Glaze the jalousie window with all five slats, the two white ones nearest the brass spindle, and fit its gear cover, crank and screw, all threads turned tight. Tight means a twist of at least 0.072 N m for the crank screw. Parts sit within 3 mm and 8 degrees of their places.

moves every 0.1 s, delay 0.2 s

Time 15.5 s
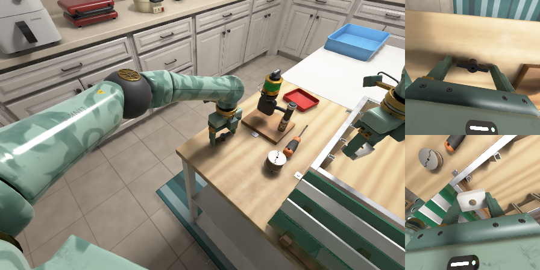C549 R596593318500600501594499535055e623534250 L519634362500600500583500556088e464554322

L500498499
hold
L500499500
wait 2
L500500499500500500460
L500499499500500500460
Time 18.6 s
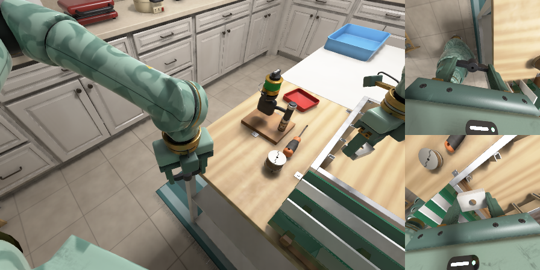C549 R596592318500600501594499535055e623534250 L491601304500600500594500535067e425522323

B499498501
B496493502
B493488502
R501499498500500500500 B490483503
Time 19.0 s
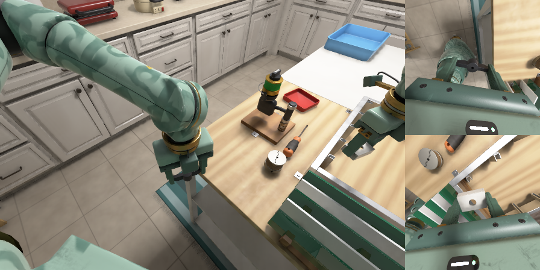C549 R596592318500600501594499535055e624534249 L491601304500600500594500535067e426522322

B487479505
L500499499 B485474506
B483470507
B481467508
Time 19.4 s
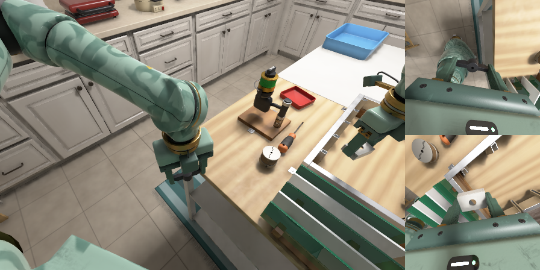C549 R596592318501600501594499535055e624534249 L491601304500600500594500535067e426522321

B479464508
B477461509
B476458510
B475456510
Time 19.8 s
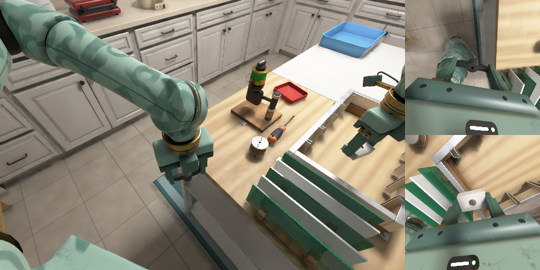C549 R596592318501600501594499535055e623534250 L491601304500600500594500535067e425522323

B474455510
B474455510
B474455510
B474455510
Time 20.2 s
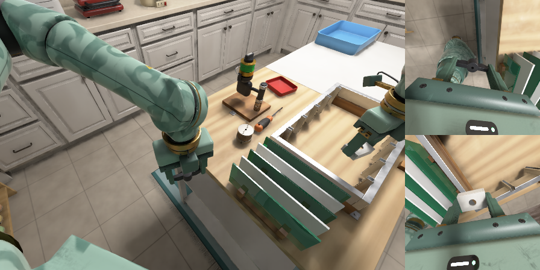C549 R596592318500600501594499535055e623534250 L491601304500600500594500535067e425522323

B475456510
B476458510
B477460509
B478462508
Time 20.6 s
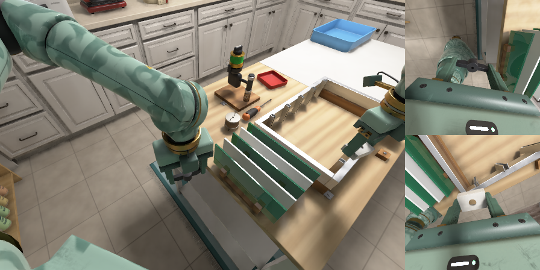C548 R596592318500600501594499535055e624534249 L491601304500600500594500535067e426522321

B480465508
B482469507
B484473506
B486476506
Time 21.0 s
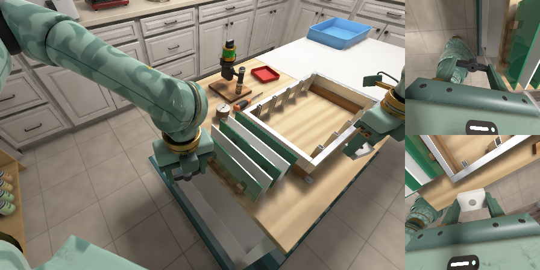C548 R596592318500600501594499535055e623534250 L491601304500600500594500535067e425522323

B489481505
B492486503
B494491502
B497495501
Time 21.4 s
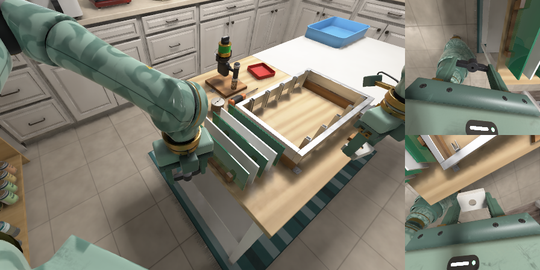C548 R596592318500600501594499535055e623534250 L491601304500600500594500535067e425522323

B500495501
B502488502
B503478505
B504467507
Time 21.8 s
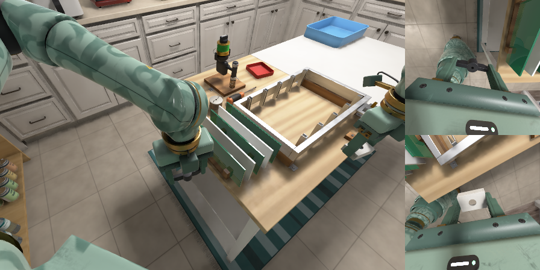C549 R596592318501600501594499535055e625534250 L491601304500600500594500535067e427522323

B506458509
B507452511
B507446512
B507442512
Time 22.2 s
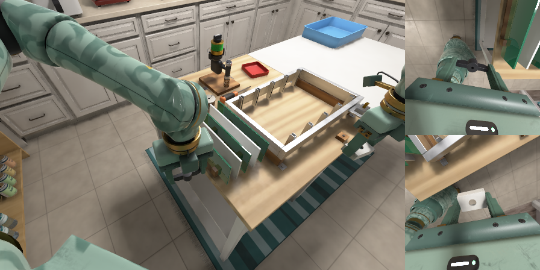C549 R596592318501600501594499535055e623534250 L491601304500600500594500535067e425522323

B508441512
B508441513
B508444513
B507449511
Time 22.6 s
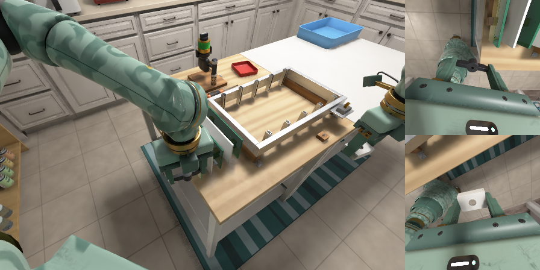C548 R596592318500600501594499535055e626534250 L491601304500600500594500535067e428522322

B506456509
B505463508
B503473506
B502484503
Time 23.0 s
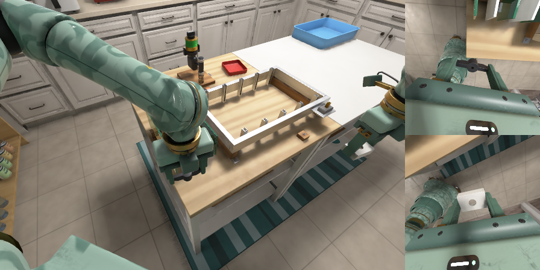C549 R596593318500600501594500535055e623534250 L491601304500600500594500535067e425522323

hold
B501498501
B503497501
B506494502
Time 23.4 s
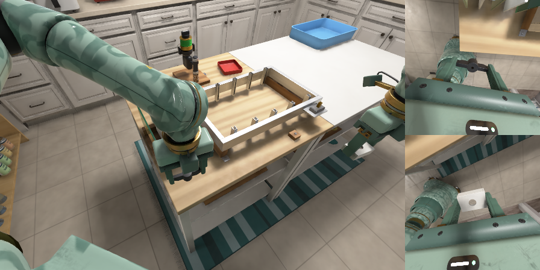C549 R596592318500600501594499535055e623534250 L491601304500600500594500535067e425522323

B508492502
B509491503
B511489503
B513487504
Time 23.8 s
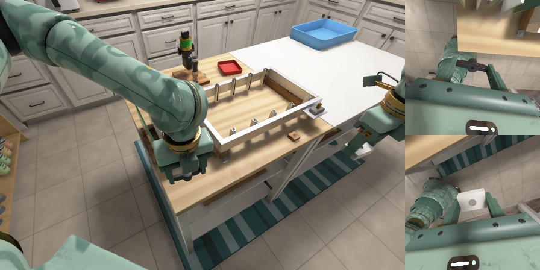C549 R596592318500600501594499535055e623534250 L491601304500600500594500535067e425522323

B515485505
B517483505
B519481506
B520480506
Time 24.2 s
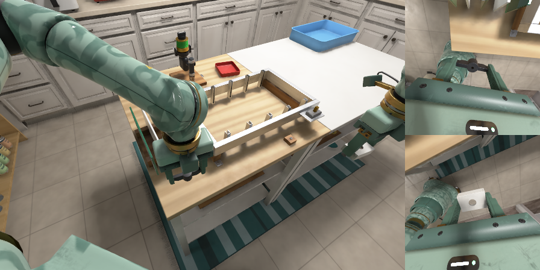C549 R596592318501600501594499535055e624534251 L491601304500600500594500535067e426522323

B521479507
B522478507
B526475504
B528475503
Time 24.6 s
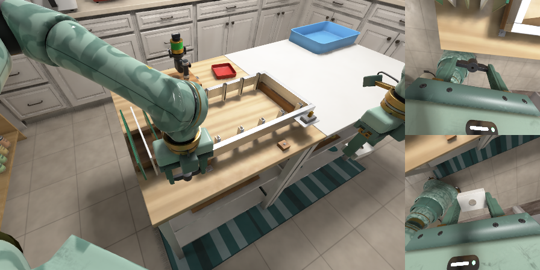C548 R595593318500600501594500535055e623534252 L490601305500600500594500535067e425523325

B528475507
B527475510
B526476509
B526476508
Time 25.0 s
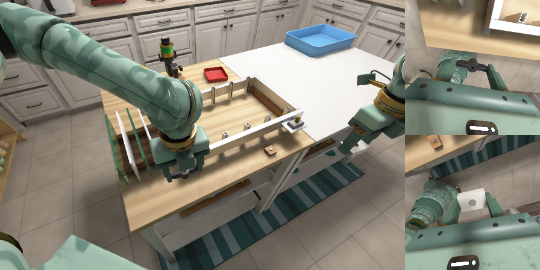C548 R593593320501600500594499535055e619534255 L488602307500600500594500535067e419524325

B526475509
B526474510
B526474509
B527474508
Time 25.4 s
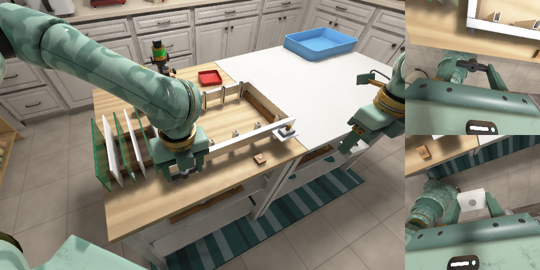C548 R593593321501600501594499535055e618534255 L488602307500600500594500535067e419524325

B526475507
B525476507
B524476507
B523477507
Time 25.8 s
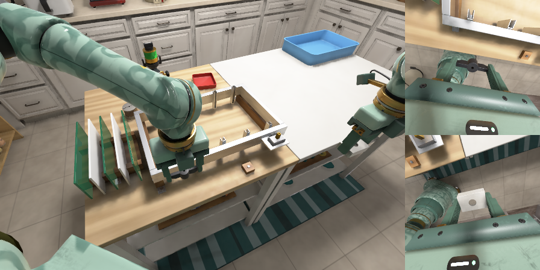C548 R593593321500600501594499535055e619534257 L488601307500600500594500535067e420524326

B521479507
B520480506
B519481506
B517483505
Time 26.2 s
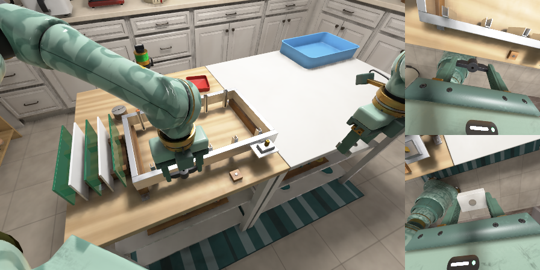C548 R593593321500600501594499535055e619534258 L487601307500600500594500535067e419524327

B516484505
B514486504
B512488504
B510490503
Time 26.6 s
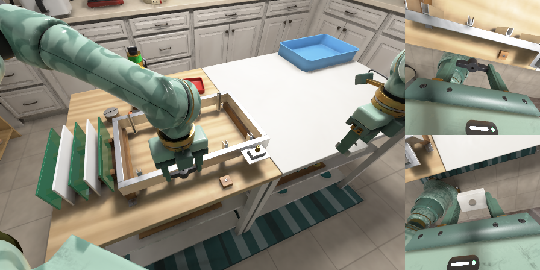C548 R592593322500600501594499535055e618534258 L487602308500600500594500535067e418525327

B508492502
B506494502
B504496501
hold
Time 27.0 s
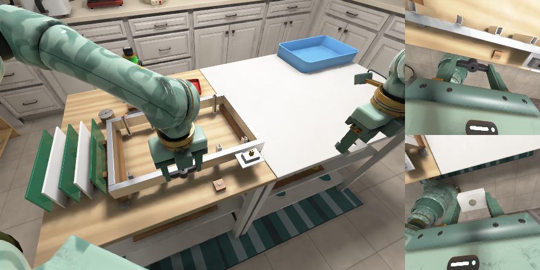C548 R592593322500600501594499535055e617534258 L487602308500600500594500535067e417525327

hold
hold
R499501502 L498494502
L498491502
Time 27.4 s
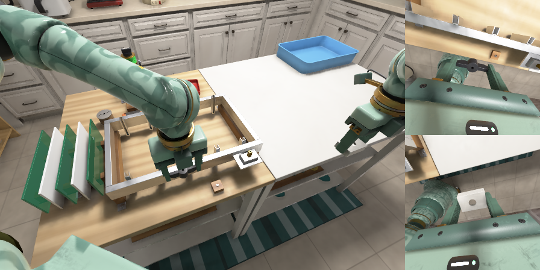C548 R592593322501600501594499535055e617534258 L487602308500600500594500535067e417525327

L499503501
L499521500
L499536501
L498546501
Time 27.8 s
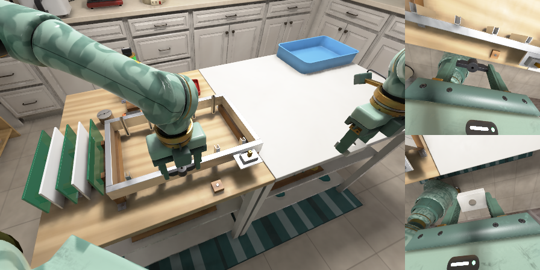C548 R592593322501600501594499535055e617534258 L487601308500600500594500535067e417526327

L499549500
L499548500
L499542501
L500533502
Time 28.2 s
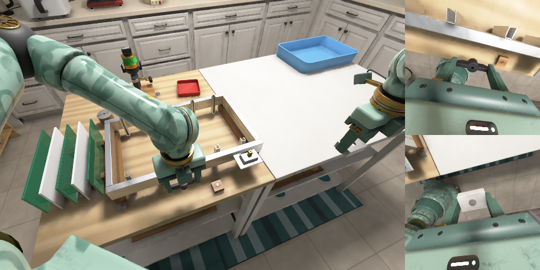C548 R592593322501600501594499535055e617534258 L486621307500600500594500535067e420539329

L500524502
L500518502
L499510501
hold
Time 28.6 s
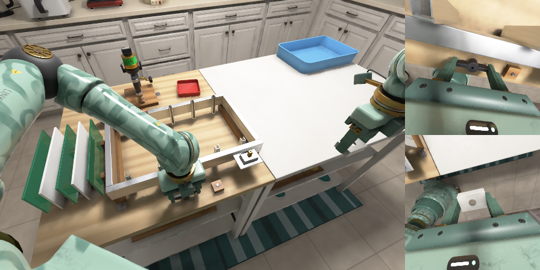C548 R592593322501600501594499535055e617534258 L486634307500600500594500535067e422547329

L499503502
hold
L499503502500500500521
hold
hold
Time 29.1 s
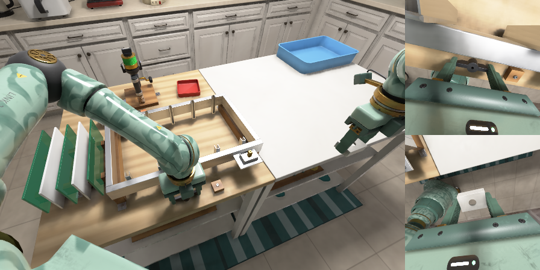C548 R592593322501600501594499535055e617534258 L486635307500600500594500535085e422547329

hold
L500500502
L499491502
L498480502
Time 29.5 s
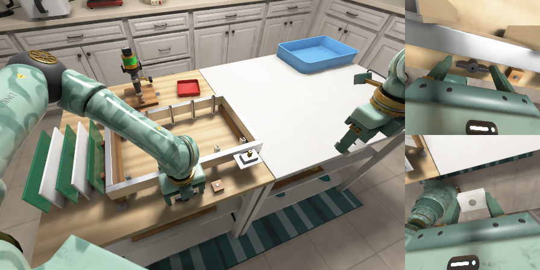C548 R592593322501600501594499535055e617534258 L486635307500600500594500535088e422547329

L494469502
L489461504499500500460
L479460506499500501460
L470464508500500501460
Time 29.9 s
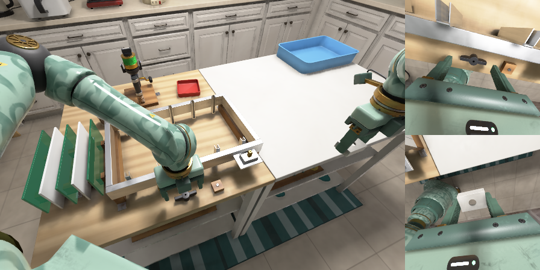C548 R592593322500600501594499535055e617534258 L484621307501600500594499535074e417538328

R499501502 L461473510500500500479
L454481511
L451488512
L450493512499500501500
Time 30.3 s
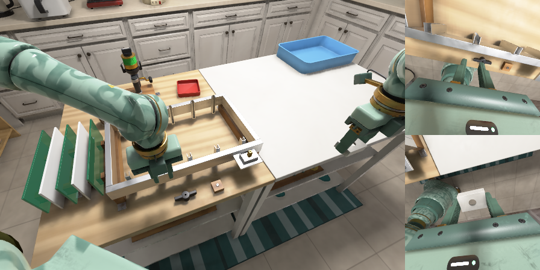C548 R592593322500600501594499535055e617534258 L465607311501600501594499535027e396530318

L450495512
L450496513
L449496513
L449496513
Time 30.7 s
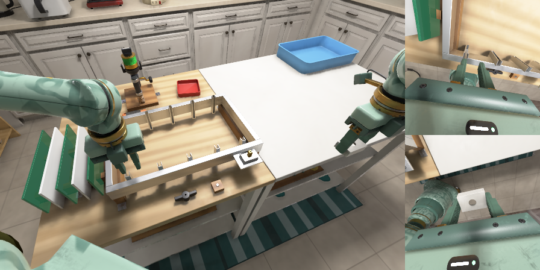C548 R592593322500600501594499535055e617534258 L447604315501600500594499535027e376535299

L449496513
L449496513
L450496513
L453498512
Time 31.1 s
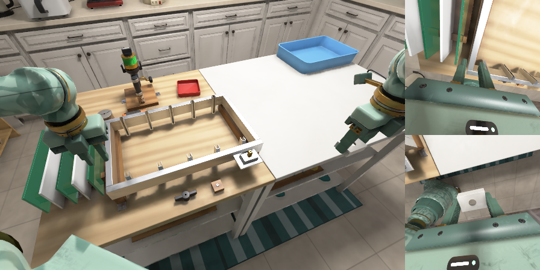C548 R592593322500600501594499535055e617534258 L425601319501600500594499535027e365544278

L462506510e496511478
L472515508e498512484
L484527506
L494535504
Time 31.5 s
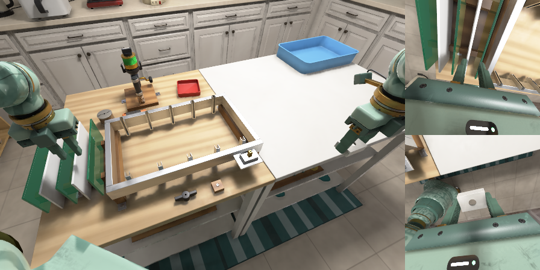C548 R592593322500600501594499535055e617534258 L409603322500600500594500535027e363550268

L498531503e500496501
L499523502e499491501
L500513501e499495498
L500506502
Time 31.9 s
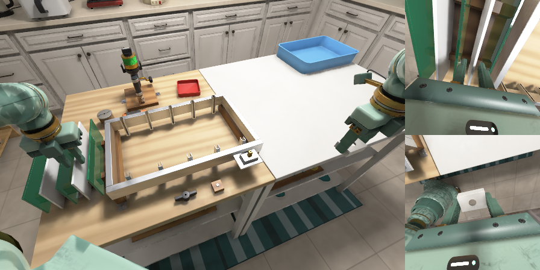C548 R592593322501600501594499535055e617534258 L407615322500600500594501535027e363548269

hold
hold
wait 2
L499503502
L499505503
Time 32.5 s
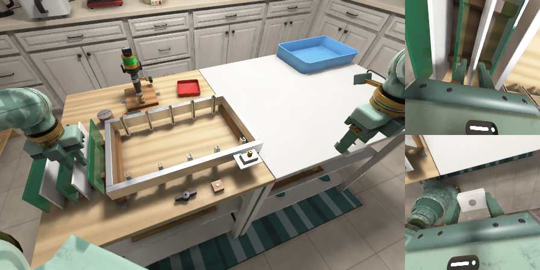C548 R592593322501600501594499535055e617534258 L407615323500600500594500535027e363548269

L499506504
hold
hold
hold
L500503502500500500473
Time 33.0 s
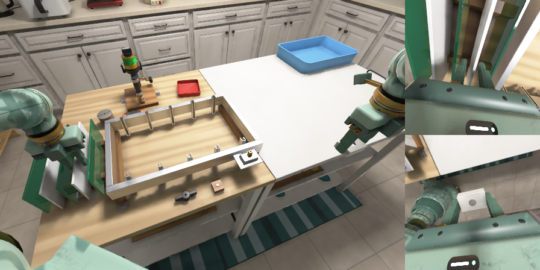C548 R592593322501600501594499535055e617534258 L407616323500600500594500535027e363548270

hold
hold
hold
L499497502499500500500
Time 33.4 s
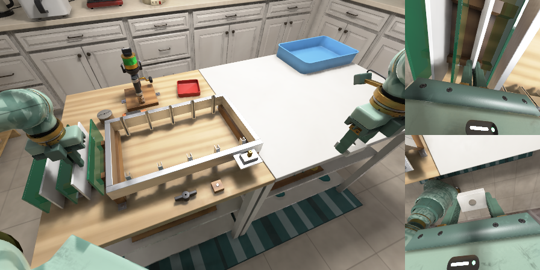C548 R592593322500600501594499535055e617534258 L408616323500600501594500535005e363548270

L499486502
L499472502
L500459502
L504451503
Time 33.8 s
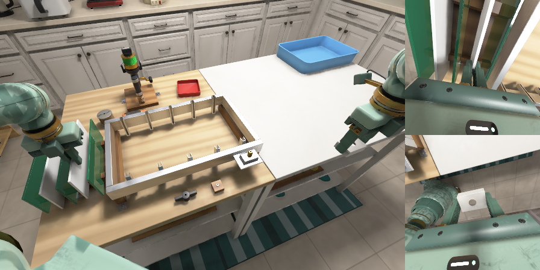C548 R592593322501600501594499535055e617534258 L408607323500600499594500534006e363547269

L511452506e501493510
L522459511
L534468516
L544480518
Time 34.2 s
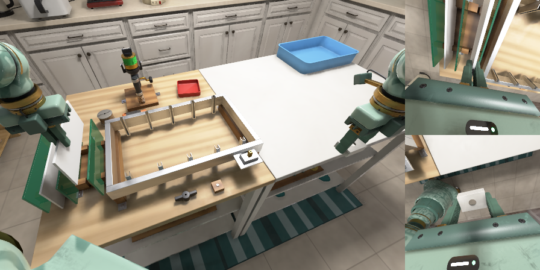C548 R592593322501600501594499535055e617534258 L413588325499600500594501535006e364544274

L548493519
L550501519
L551504519
L551504520e536481547
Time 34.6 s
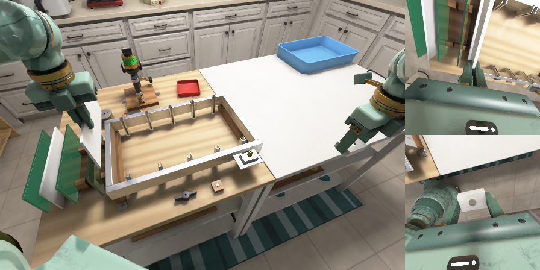C548 R592593322501600501594499535055e617534258 L435583333499600499594501535006e372536293

L550504520e539481543
L550505520e543483540
L550505520e546486537
L551504520e550486534
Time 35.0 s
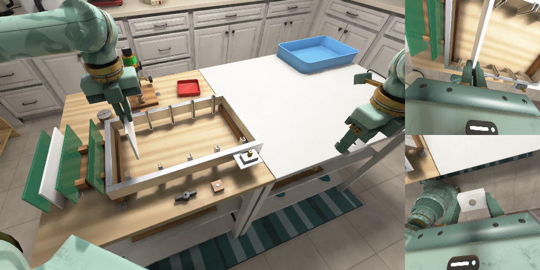C548 R592593322501600501594499535055e617534258 L455585340499600499594501535006e388530311

L551504520
L551505520
L550505520
L550504520502500499500
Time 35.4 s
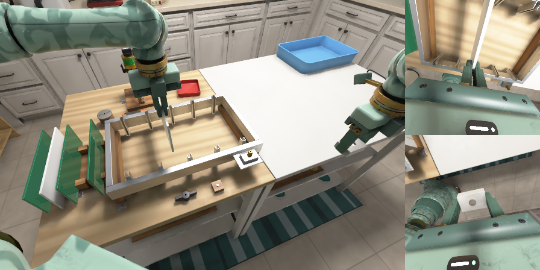C548 R592593322501600501594499535055e617534258 L477587347499600499594501535006e408529324

L550503520
L550504520
L551504521
L550504520
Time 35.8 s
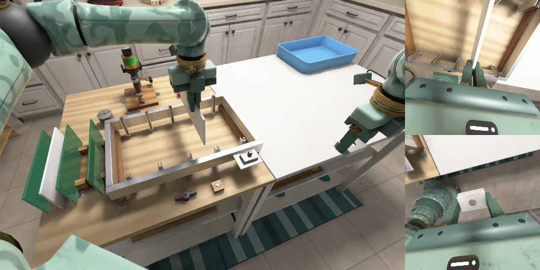C548 R592593322501600501594499535055e617534258 L501589356500600499594501535006e430530330

L547503519
L539503516
L528502513
L517501510
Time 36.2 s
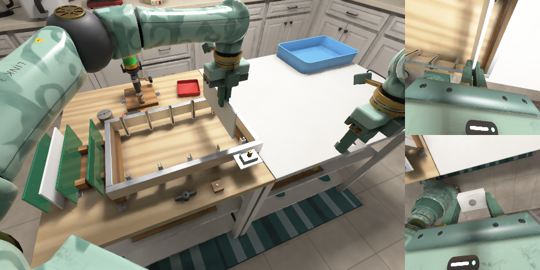C548 R592593322501600501594499535055e617534258 L519590361500600499594501535006e453533330

hold
hold
hold
hold
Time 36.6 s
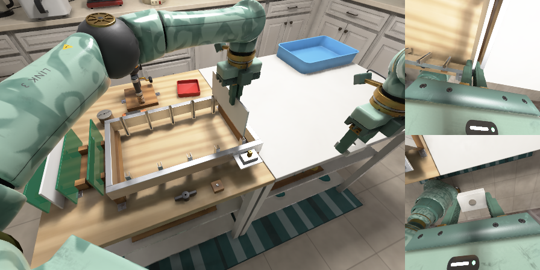C548 R592593322501600501594499535055e617534258 L523591363500600500594500535006e459533328

hold
hold
L500500503
hold
hold
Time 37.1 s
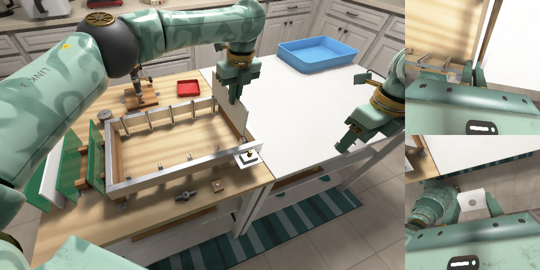C548 R592593322501600501594499535055e617534258 L523590364500600500594500535006e459533328

hold
L502504499501500501500
L503508496502500502500
L502511497
L501513500
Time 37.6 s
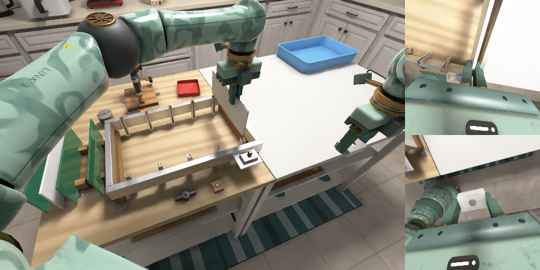C548 R592593322501600501594499535055e617534258 L524591363499600501594501535006e460534328

L500516502
L500521502
L500528502
L500533501
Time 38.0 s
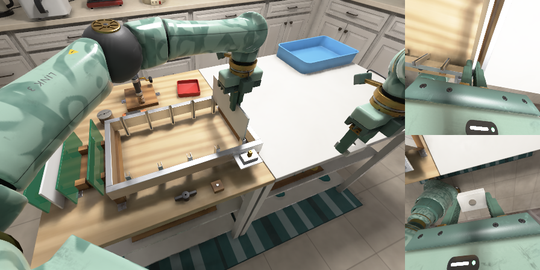C548 R592593322501600501594499535055e617534258 L524598362498600502594501535006e460538328

L500529502
L499522502
L499516502
L500512502
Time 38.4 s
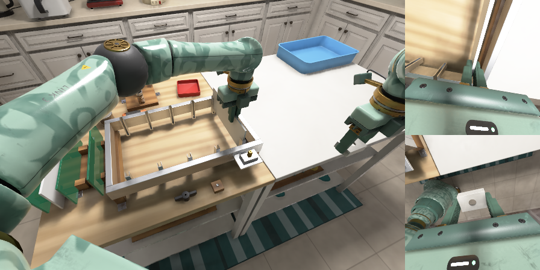C548 R592593322501600501594499535055e617534258 L524610362498600502594501535006e461545328

L500508502
hold
hold
hold
